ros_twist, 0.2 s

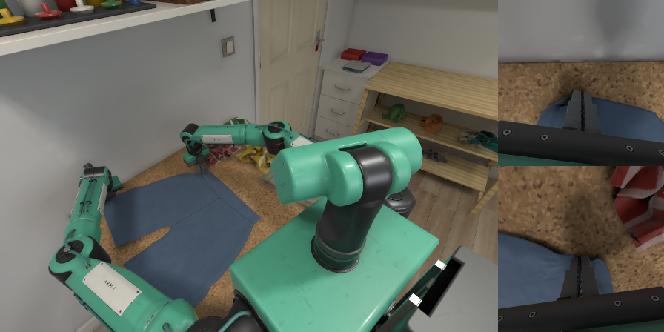R 783 -71 795, 0 -1 -100, 0 -100 1, 3. L 895 300 798, 46 -1 -89, -1 -100 1, 2. Base. Camera -39 238 1555, 61 -44 -66, -61 -79 -4

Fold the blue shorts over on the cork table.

right_twist: {linear: {x: 0.000, y: 0.000, z: 0.000}, angular: {x: 0.00, y: 0.00, z: 0.00}}
right_gripper: {position: 0.004}
left_twist: {linear: {x: 0.000, y: 0.000, z: 0.000}, angular: {x: 0.00, y: 0.00, z: 0.00}}
left_gripper: {position: 0.004}
cmd_vel: {linear: {x: 0.000, y: 0.000}, angular: {z: 0.00}}
